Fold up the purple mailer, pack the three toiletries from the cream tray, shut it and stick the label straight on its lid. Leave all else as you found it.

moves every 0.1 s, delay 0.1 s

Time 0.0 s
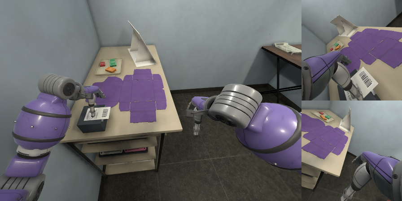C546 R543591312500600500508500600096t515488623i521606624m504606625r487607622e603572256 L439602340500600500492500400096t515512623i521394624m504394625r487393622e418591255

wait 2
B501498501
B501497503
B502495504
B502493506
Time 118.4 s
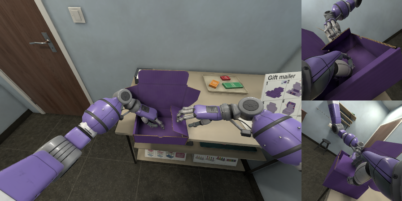C546 R543611320464593510409463516048t515535624i521599625m505598624r488596621e608574246 L503632331515599498402515510000t533422594i529390621m505460564r490463559e436586275

R496510503499501484500i500491501
R496512502499501484500i499490501
R496515501498501484500t500501500i499491501
R496517501498500484500t501505498
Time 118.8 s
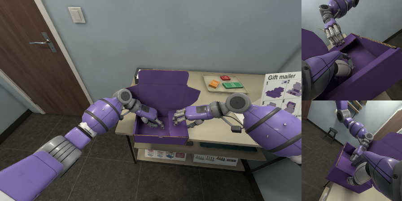C546 R542616320487599509403486518046t515534625i521592626m505598624r488596621e607571251 L503632331515599498402515510000t533422594i529390621m505460564r490463559e436586275

R497518501498500484500t501505498i499498500
R497520501497500483500t500503498i499505499
R497519502495500484500t500504498i500511498
R497516504495500485500t501505497i501512498 Li499509503
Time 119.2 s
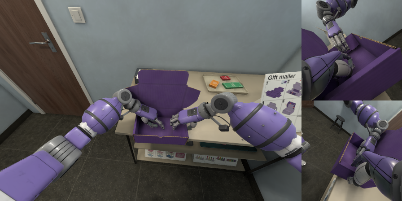C546 R542623321511599504402510518047t515535623i520596625m505598624r488597621e602572257 L503632331515599498402515510000t533422594i529390621m505460564r490463559e436586275

R498509503497500490500
Rt501502501i501496501r499499500
Rt501507501r499498501
Rt502510500
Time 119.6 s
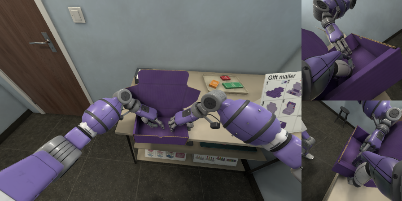C546 R542625321520598502404519518049t515535623i521600625m505598624r488597621e600572261 L503632331515599498402515510000t533422594i529390621m505460564r490463559e436586275

Rt502513498i500494500m499492501r499492501
Rt502513496i500483501m499487501r500484500
R499502501t501506497i501485501m498491503
Rt499498499i502483500m499484498r500489500
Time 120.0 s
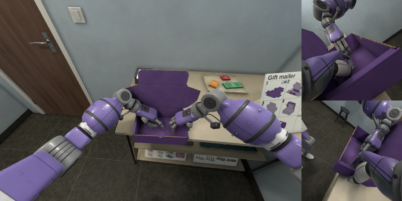C546 R542625321520598502404520518035t516538625i521587626m504589625r487588622e600572261 L503632331515599498402515510000t533422594i529390621m505460564r490463559e435586275

Rt497494499i502484499m500484497r500493500
R499501500t497494499i503483498m501484497r500493499
Rt498497498i502484497m502485495r500495499
Rt500506497i500484496m502485495
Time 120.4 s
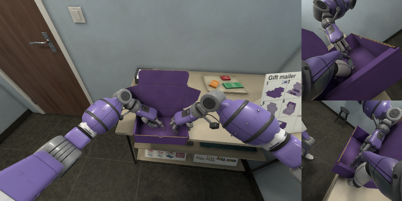C546 R541626321520598502403519518028t513531624i525572626m504575624r487577621e600572261 L503632331515599498402515511000t533422594i529390621m505460564r490463559e436586275

Rt503515496i498486496m501486494
Rt504517496i498489497m500486494 Li499512504
Ri498491498m499486494
hold
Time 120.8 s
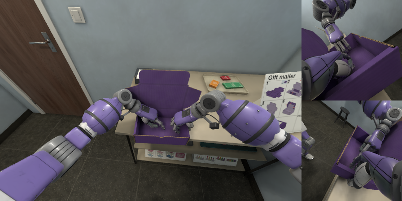C546 R541626321520598502403519518021t514531623i526565624m505568621r487576621e599572261 L503632331515599498402515511000t533422594i529388621m505460564r490463559e436586275

Li498513504
hold
Rt502506501i496493500m500492501r500491501
Rt504517498i496486494m501489496r499489500 Li499514504
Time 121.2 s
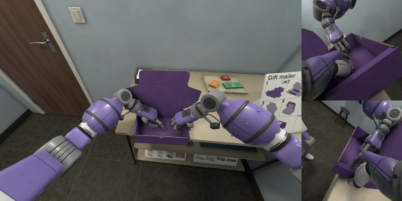C546 R541626321520598501403519517016t514532623i525562624m504565620r487575621e599572261 L503632331515599498402515511000t533422594i529389621m505460564r490463559e436586275

Rr500485496
Ri498489494r501485495
Ri499493497m500493497r502486494
Rt503516496i499495498m500494499r502486493 Li498514504
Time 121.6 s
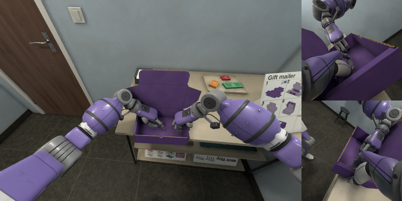C546 R541625321520598502403519518009t515534626i522556621m505558618r487559618e599572261 L503632331515599498402515511000t533422594i529389621m505460564r490463559e436586275

Rt502515495i500497499r502487493
Rr501487493
Rt501515495i499498499r501487492
hold
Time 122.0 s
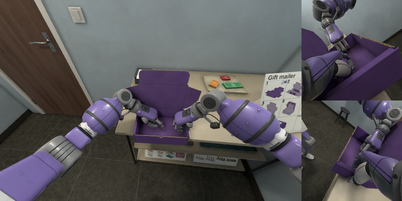C546 R541626321520598501403519517005t514534625i521553620m505555618r487555617e599572261 L503632331515599498402515511000t533422594i529390621m505460564r490463559e436586275

Rt503516495i499496498m500497499
Ri499494498m500495498
Rt504516495i499493497m500494498 Li499515504
Rm500493498 L497505499500499503500
Rt504517495m500493497 L499500497500494503500
R500500502t504518495 L498495496500490503500
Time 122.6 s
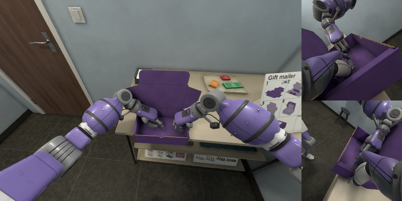C546 R541626321520598501403519517005t514532625i519551619m505553619r487554616e599572261 L503632331515599498402515510000t533422594i529390621m505460564r490463559e435587275

R493500508501502500500 L491496501500490503500
R485500515 L483500508500491502500i499509502
R478500522500502500500t502519495m500494497 L477502513500491501500i499506501
R474500526500502500500t500519494m500494497r502492495 L472502515500490501500i500504501
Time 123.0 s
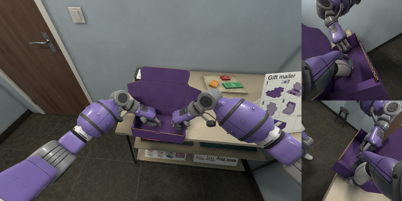C546 R537626325520598501403519518004t516531626i519550619m505551618r488550613e593573266 L499630332513599500401513494000t533422594i527402625m505460564r490463559e430587271

R472501526501503500500t499520494m500493497 L470502516500489501500i500502500
R473501525t498520494m501492496r501492495 L471503515500490501500i501499500
R477500522501502500500t497521494 L476503513500491501500i501497499
R482500517500502500500t496521493r501492495 L481502510500493501500i501497499
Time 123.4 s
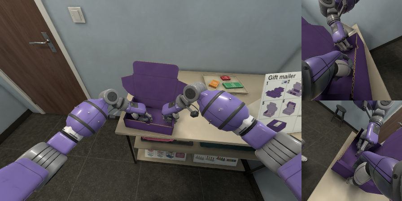C546 R527626335520598501404519520004t515531626i519550619m505550618r489549613e584573273 L488630338513599502403514481000t533422594i527402625m505460564r490463559e426587270

R490500510 L490502505i501497499
Rt500521493m498492496 L496501502500499501500i501496499
Li502495499
Rm498491496 Li502494498
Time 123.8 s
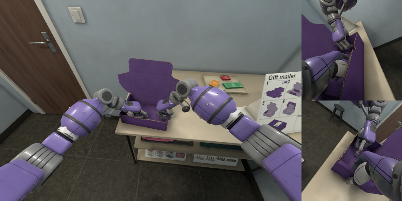C546 R522626339520598500404519522004t514530626i520548619m507549618r490547612e578572277 L483631341513599503404513475000t533422594i528398623m505460564r490463559e424586269

R500501500500500500500t499522493 L500501501500501501500i501493498
R498501501500497500500t498522493r500493495 L498501505500504501500i500494498
R495500503500493500500r500492494 L497500508500506500500i499498500
R494500504500492500500 L497500510500508500500
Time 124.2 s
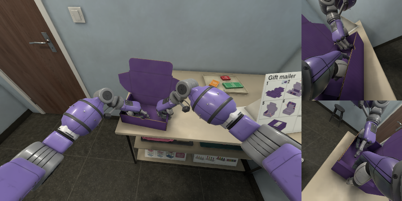C546 R521626340519598501404519520004t515530626i519548618m506549619r489546612e577572277 L483631342512599503403512477000t533422594i529389621m505460564r490463559e425585271

R494500503500493500500 L497500510500508500500
R496501501500496500500t500521493r502494495 L498500506i500501500
R499500500t499522493m498491495r502494495
Rt497522493r502493494
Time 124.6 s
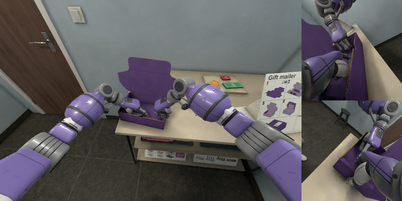C546 R519626341519598503402519510004t516530626i519548619m506548619r489543609e574571279 L481631345512599501402512486000t533422594i529390622m505460564r490463559e428582276

Rt495522493r503493494
Rt493499498i499512504m503511505r496511507 L500500500
Rt492485497i499509501m502510503r497512508
Rt493485497i498507500m502510502r498513508
